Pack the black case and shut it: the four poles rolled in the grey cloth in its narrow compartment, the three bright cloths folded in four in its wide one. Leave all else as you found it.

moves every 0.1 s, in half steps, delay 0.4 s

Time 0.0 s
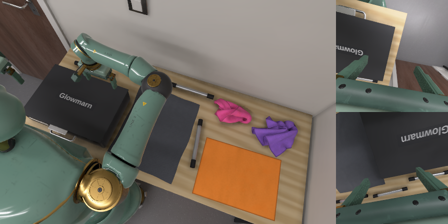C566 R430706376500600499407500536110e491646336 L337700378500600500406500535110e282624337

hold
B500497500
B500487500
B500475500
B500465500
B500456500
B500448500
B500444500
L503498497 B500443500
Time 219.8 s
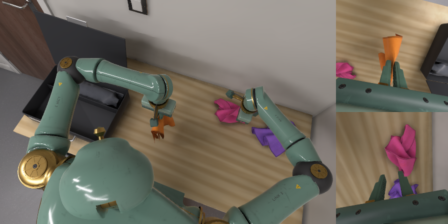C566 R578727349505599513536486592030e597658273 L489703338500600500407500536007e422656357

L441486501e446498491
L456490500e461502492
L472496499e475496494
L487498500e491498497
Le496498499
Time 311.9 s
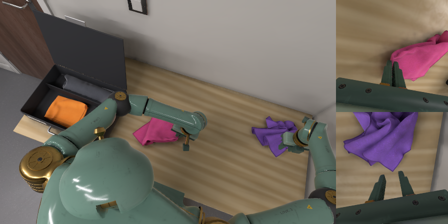C566 R629743317500600499598500479031e604660255 L513754335475596509410474535003e457685340

L535504484
L520502491
hold
L502498499
hold
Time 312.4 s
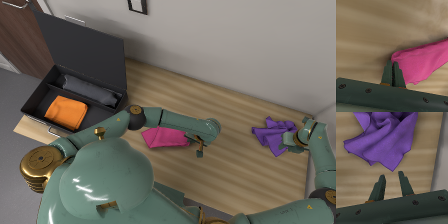C566 R629743317500600499598500479031e604660255 L528758329475596510410473535003e472687326

L499498498
hold
L498500501501500502514
L498500501501500502509
L499498498500500500500
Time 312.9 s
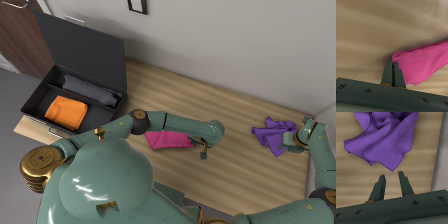C566 R629743317500600499598500479031e604660255 L530758329476597510410474535003e473687324

L499498498
hold
hold
hold
hold
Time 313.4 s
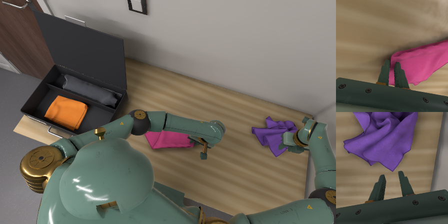C566 R629743317500600499598500479031e604660255 L530758329476596510410474535012e473687324

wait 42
L500500500500500500508
L500498500
L499496498
L499494498
L500494500500500500503
L498486501499502498500
L497476499497504497500
L496462499494508494500
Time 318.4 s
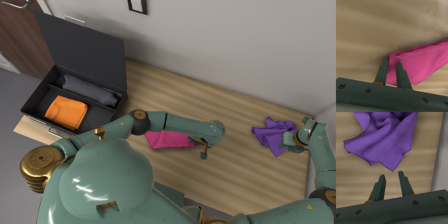C566 R629743317500600499598500479031e604660255 L530757329475596510410473535020e473687324

L491450499492512490503
L482450502492520490500
L474462504493526492500
L468476506494530494500
L464484506494532496500
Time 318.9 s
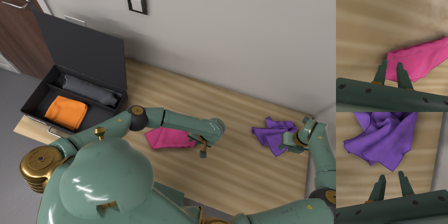C566 R629743317500600499598500479031e604660255 L529752328479597508411477539023e470684329

L460488507495532497500
L461490509495532497505
L461490509495532497500
L460490507494534496500
L460490505494532496500e451514518
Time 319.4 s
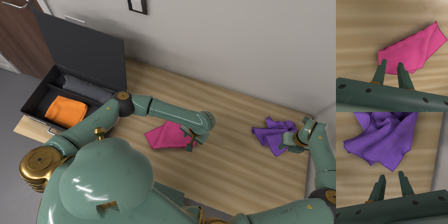C566 R629743317500600499598500479031e604660255 L521742330489599506424487563026e456682342

L462490506495532497500e454514515
L462490506495532497500
L462490506494532496503
L460494507496532495500
L460496507497532497497
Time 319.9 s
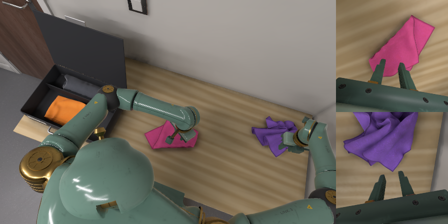C566 R629743317500600499598500479031e604660255 L511740331494600504444493583031e445684347

L460504507497532499500
L458514508498532501500
L458520508500532500500
L458524508500534500500e457530491
L458526508500534500500
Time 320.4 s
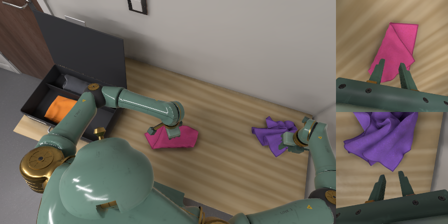C566 R629743317500600499598500479031e604660255 L500738334500600501476499597030e429688351

L459526510500532500500
L459524510501530502500
L460524507501530502500
L470518506500524500500
L482512504500514500500
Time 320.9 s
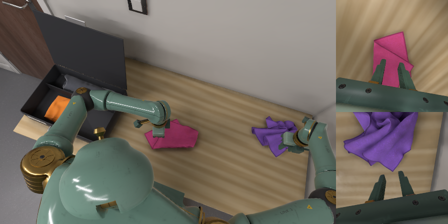C566 R629743317500600499598500479031e604660255 L489744335500600500505500600030e419694349

L490506501500508500500
hold
hold
L500506500
L497514499
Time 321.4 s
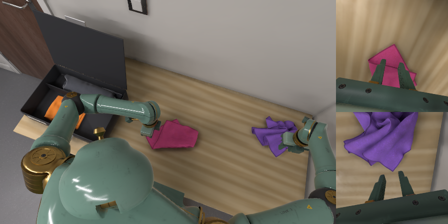C566 R629743317500600499598500479031e604660255 L480750337500600500529501596030e409698347

L495524497
L496532499502498499500
L496536499
L495536497e492528482
L495528497
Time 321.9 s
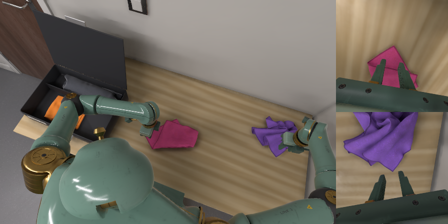C566 R629743317500600499598500479031e604660255 L480751337500600499530501595030e409699346

L496518499
hold
hold
hold
L500500500
